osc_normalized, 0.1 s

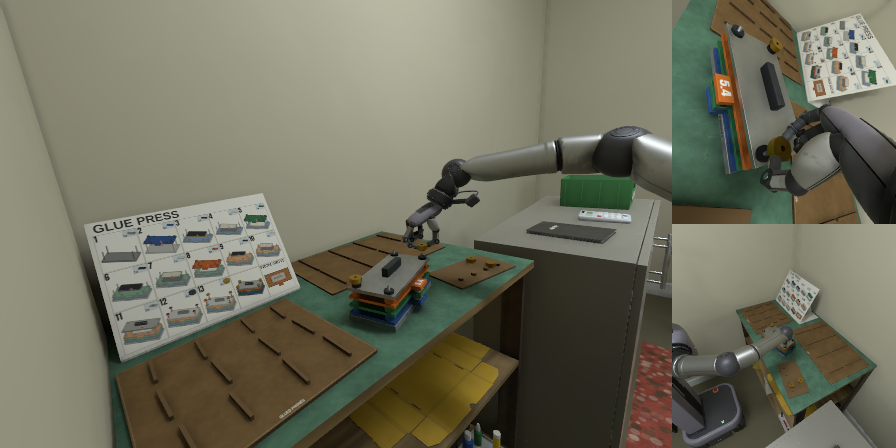R 599 -171 108, 1 0 -100, 57 82 0, 14, tips 14 21 91, 15 57 92, 5 37 56, -8 35 50. Base. Camera 156 427 366, 77 -59 -24, -62 -78 -10

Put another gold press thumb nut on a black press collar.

[0.002, 0.001, -0.016, 0.000, 0.000, 0.000, 0.73, 0.000, 0.000, 0.000, 0.000, 0.000, 0.000, 0.000, 0.000, 0.000, 0.000, 0.000, 0.000, 0.000, 0.000, 0.000]
